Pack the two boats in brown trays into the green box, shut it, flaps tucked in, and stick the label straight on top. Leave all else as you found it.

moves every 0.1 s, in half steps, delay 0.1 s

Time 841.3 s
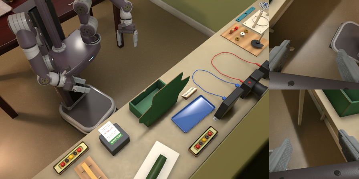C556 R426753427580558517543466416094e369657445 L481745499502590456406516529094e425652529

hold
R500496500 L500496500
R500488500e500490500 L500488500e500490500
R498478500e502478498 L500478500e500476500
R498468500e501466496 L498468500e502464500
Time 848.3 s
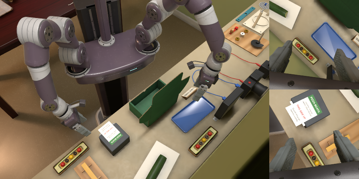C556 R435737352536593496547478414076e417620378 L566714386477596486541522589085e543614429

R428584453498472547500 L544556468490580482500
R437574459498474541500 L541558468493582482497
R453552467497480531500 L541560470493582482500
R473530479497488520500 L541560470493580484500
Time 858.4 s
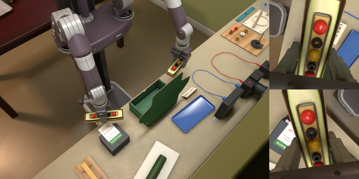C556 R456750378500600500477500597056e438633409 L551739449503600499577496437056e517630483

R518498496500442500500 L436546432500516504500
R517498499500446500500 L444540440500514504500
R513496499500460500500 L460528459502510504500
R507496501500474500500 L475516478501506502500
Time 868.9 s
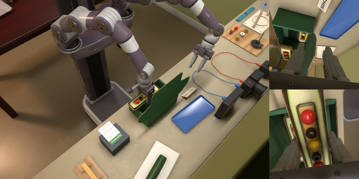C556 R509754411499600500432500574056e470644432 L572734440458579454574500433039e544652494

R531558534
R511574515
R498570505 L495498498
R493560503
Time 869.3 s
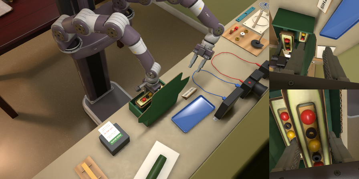C556 R515768417499600500432499573056e476656434 L572734440458579454574500433039e544652494

R495548502
R495538502500502500500
R496532502
R497528499
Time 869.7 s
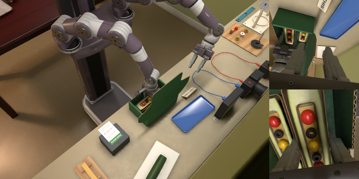C556 R515778418499600500433499574056e478664433 L572734440458579454574500433039e544652494

R497526499
R497522499499500498510
R496512502499500498506
hold
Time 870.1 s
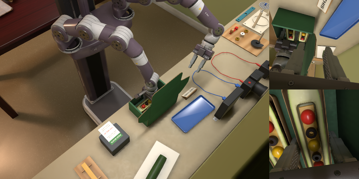C556 R515784418500600500433500574066e479668433 L572734440458579454574500433039e544652494

hold
hold
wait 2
R497478499
R499454498
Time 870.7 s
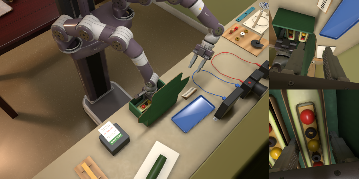C556 R515784418500600500433500574062e478667433 L572734440458579454574500433039e544652494

R500430496
R499416494
R495408485497500493500
R488410468491502480494
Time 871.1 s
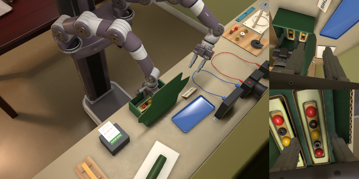C556 R515768416501600499433501574062e475652434 L572734440458579454574500433039e544652494

R473430440477502460500
R460450417467504442496
R458460422474506442500
R466466439487508447500
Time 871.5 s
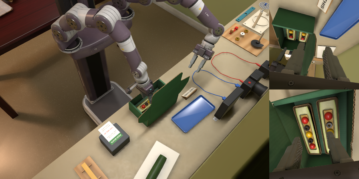C556 R509754403533592481441536572051e462638428 L572734440458579454574500433039e544652494

R472472449501506449497
R476474456522504451500
R476476467543500454500
R474476472555492466500
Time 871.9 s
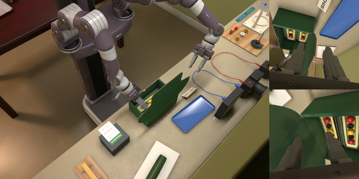C556 R504748392564575486461548579048e450639413 L572734440458579454574500433039e544652494

R471478474560482477495
R467482475558472498500
R461484476551460521500
R453484460529464535497
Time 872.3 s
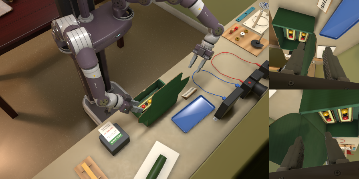C556 R498743387570566528451515586043e440646400 L572734440459579454574500433039e544652494

R449480435499482538500
R458468418486494528500
R476456414 L497496503
R489462426
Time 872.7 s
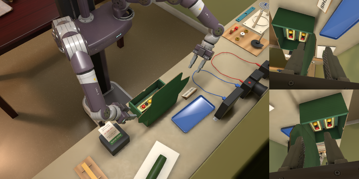C556 R489738373549578539439499579040e437647397 L572734440458579454574500433039e544652494

R496474447
R500484471497500499500
R502492490
hold
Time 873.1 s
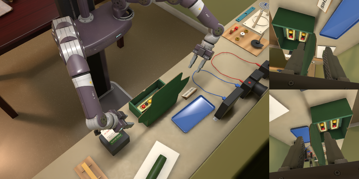C556 R488733363549579538439499579040e436650395 L572734440458579454574500433039e544652494

hold
hold
hold
hold
R501498502
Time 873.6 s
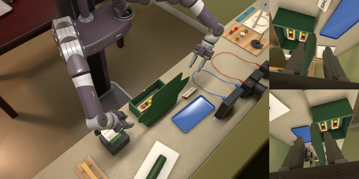C556 R488733363549579538439500579040e436650395 L572734440458579454574500433039e544652494

hold
hold
hold
R508504507503498497496 L492500493497502503497
R521508512506494493489 L486504484494506507490
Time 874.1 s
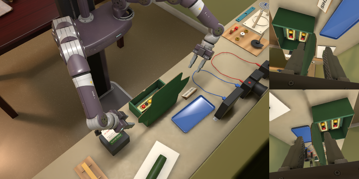C556 R489733363549578538439500579040e436651395 L572733440458578454574500433039e544652494

R533516516507492490500 L480510474491510509500
R540520519508490490495 L474514468489512509495
R536522521507492490500 L473520470493510508500
R529522520504496494496 L476522476495506504496
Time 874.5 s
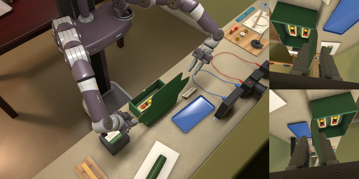C556 R496737367551573546433500575024e440660394 L568736434450572453569500427024e545660491

R520522520 L477522482
R517522519 L477520484498500501500
R515518518 L482518489
R510514513 L485516491
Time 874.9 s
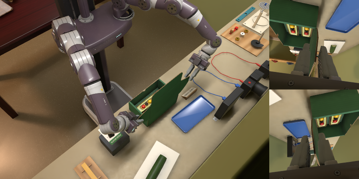C556 R501742371552571547433500574020e443663394 L563741429448571453567500426020e544663488

R505508506 L491508495
R500502504500500500497 L496500500500500500497
hold
R497496503499500498490 L499498503500500500490
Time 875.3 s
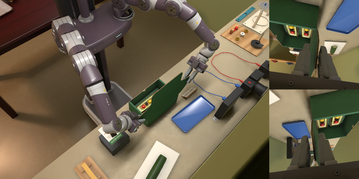C556 R502744372552571547433500574017e444664394 L562743428448571453567500426017e543664487

L499498503
hold
hold
R498498501500500500497
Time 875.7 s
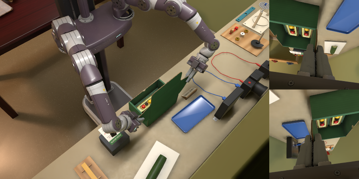C556 R502744372552571547433500574007e444663395 L562743428448571453567501426007e544664487

R498498501500502500500
R495498504500510500500 L495498504500492500500
R494496507502518499500 L493498508497482499500
R492496512502528499500 L488498512497470499500
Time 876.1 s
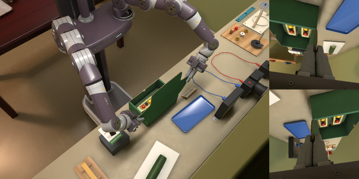C556 R502744372556571544438500579006e443660395 L561743429451571449572500431007e543660488

R490496516499538498500 L482498515498460501500
R488496521498544496500 L481498515497456499500
R488496523498548496500 L478498514497454499500
R492498526498548496500 L474498512497454499500
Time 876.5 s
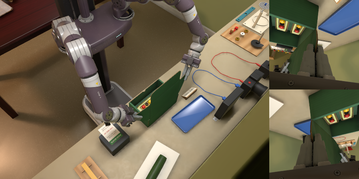C556 R500744376568569523466501594006e440648399 L558743432471570434591498458007e539647492

R493498527498546496500 L473500508497454499500
R495500528498546496500 L474502505495454498500
R497500528498546496500 L474502505495454498500
R498500529498544495500 L471502504495454498500
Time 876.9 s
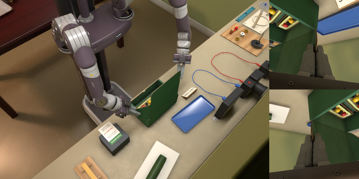C556 R499744381573568496502503600006e442641405 L553744433496568427600496492007e533640491

R500500529497544493500 L470502502493454499500
R503502527498546490500 L473502499490456498500
R505502526498546490500 L474502496490456498500
R507504525498546490500 L473504494488454499500
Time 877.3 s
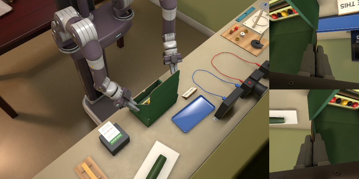C556 R498745387571563470536504593006e449640413 L547744434523564426596495526007e524639486

R507504525497544488500 L474506492488454497500
R507504525496544486500 L474508492485454496500
R509506525494544483500 L476510491483456497500
R509510525491540480500 L476514491480460494500e445550431
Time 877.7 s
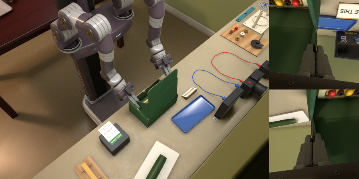C556 R499747392562556445565502576006e461646425 L542746433549556433582498557007e513645475

R505516526487534475500e579566552 L478518495475464489500e469534455
R499522522478524470500 L480524500469474481500
R494528520471512469500 L483530506463486471500
R492530517468504468500 L484532509464494470500
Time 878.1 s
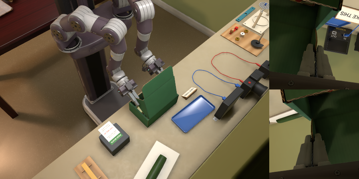C556 R499751396560533427578497562006e474664434 L538751434567534434570502572008e503663464

R492528512470500472500 L488528508470498472500
R493520510478500479500 L492520506478500479500
R494512507487500486500 L495512504485500487500e500558491
R498506505 L496504502492500493500
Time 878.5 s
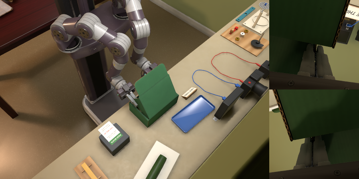C556 R498756398563511423578495563006e476683437 L537756435571511430570504571007e501682462

R499500503497500499500
hold
hold
R499500503 L498498501500500500517
hold
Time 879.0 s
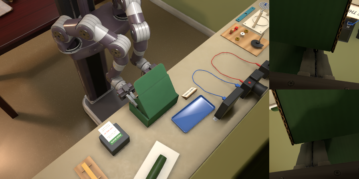C556 R498756398563510423578496563006e476684437 L537756435571510430570504571007e501683461

hold
hold
L497498503
L485498516
L473494532503500501506
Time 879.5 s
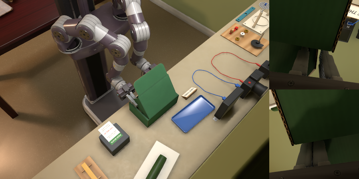C556 R498756398563510423578496563006e476684437 L536756435571510430570504571024e500683461

L476484548513498505500
L491472559529494511514
L524456564547492516500
L551442565557494518514
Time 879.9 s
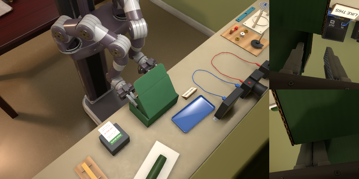C556 R498756398563509423578496563006e476684437 L533752446571525435568496573045e501668464

R499498503 L561426553555502515500
L561414534551512510514
L555406501547528501500
L549402473546542495513
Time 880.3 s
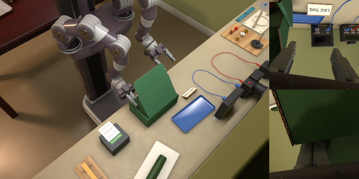C556 R498756398563510423578496563006e476684437 L546736455565555447573475564073e511631484

L541406460551550490500e472390583
L532414455552554489509e464420560
L513430450553558491500
L493450446553560491500
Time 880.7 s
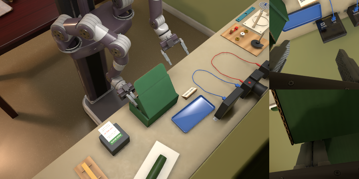C556 R498756398563510423578496563006e476684437 L554717445549571448587453518094e504613498

L473470444552562494500
L456486447551560497500
L452494452549558497500
L452500458545554497500
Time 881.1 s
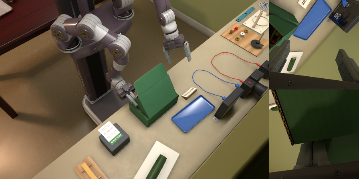C556 R498756398563509423578496563006e476684437 L548712433531587461579454460094e501612494

L463500471532542499500
L475500483520526500500
L489500494509512500500
L496500500
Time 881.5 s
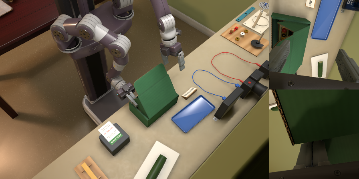C556 R498756398563509423578496563006e476684437 L542712427523594474563465431094e500614489

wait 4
L499498503
hold
hold
hold
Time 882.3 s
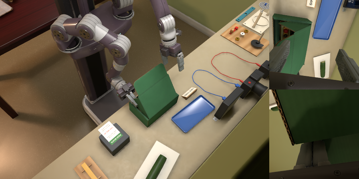C556 R498756398563509423578496563006e476684437 L542712427523594474563465430094e500614489

L484500485
L470502468502500499500
L453504449502502499500
L442506439
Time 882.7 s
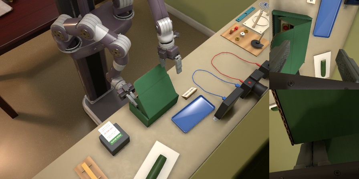C556 R498756398563509423578496563006e476684437 L536713421523594475562466430094e498616485

L440508444500502500500
L445510457
L453514479
L461520500501502502500
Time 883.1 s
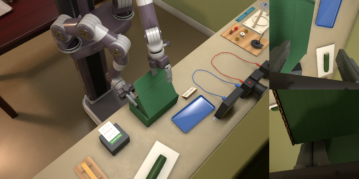C556 R498756398563510423578496563006e476684437 L525715411523594475562466429094e493619479

L469526514504502505500
L477530521508500507500
L479536522509500511500
L482542519511500510500
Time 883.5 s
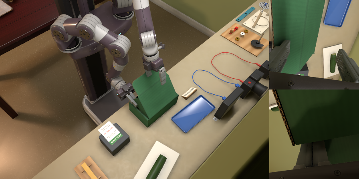C556 R498757398563510423578496563006e476685437 L519722415518596480563473427093e493620477

L487544515511500510500
L490546511510500508500
L494546507510500508500
L497546503510500508500
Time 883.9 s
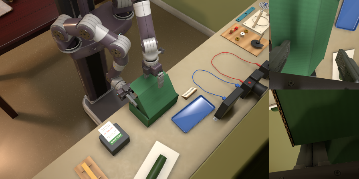C556 R498756398563510423578496563006e476685437 L517731417511599488565484425094e495626472

L502544499509500509500
L505544496509500509500
L508540494509500509500
L507536492508500507491
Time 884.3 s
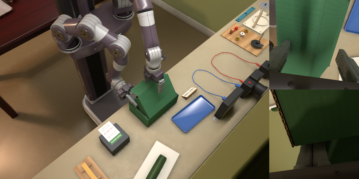C556 R498756398563510423578496563006e476684437 L518740416504600496565495424094e499635466

L505526498506500504500
L499516503503500503481
L498510505502500504500
L498508505502500504492
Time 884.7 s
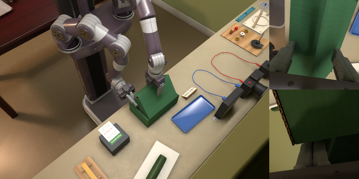C556 R498756398563510423578496563006e476684437 L518744416500600501565501424076e501639464

L499508503503500501500
L500508500503500501500
hold
hold
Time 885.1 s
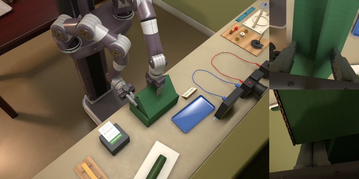C556 R498756398563509423578496563006e476684437 L519745415499600502565502424069e501640463

hold
R499498503500500500513
hold
hold
hold
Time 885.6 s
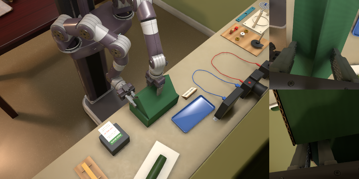C556 R498756398563509423578496563019e476684438 L518745416499600502565502424069e501640463

R493498508
R483496521
R469492529503500501500
R454488530503500503503 L499502503
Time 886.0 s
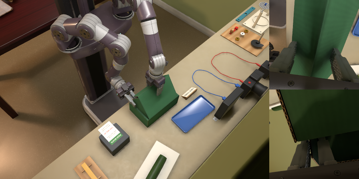C556 R495756401563510423578496563019e476684440 L518745416499600502565502424069e501641463

R447482513507500506508
R445476485511500510500
R455476472511500510503 L500504500497500499493
R467482475508500507500 L502506499493500494500
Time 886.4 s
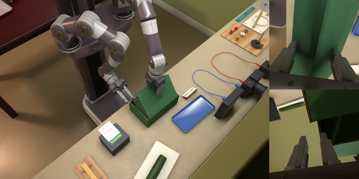C556 R484752401562519424578496563030e472677433 L518745416499600502565502424069e501640463

R481490487504500505500 L503510501488500488493
L503512501484500485500
R498496501 L498514505482498484500
L497518508481498482500
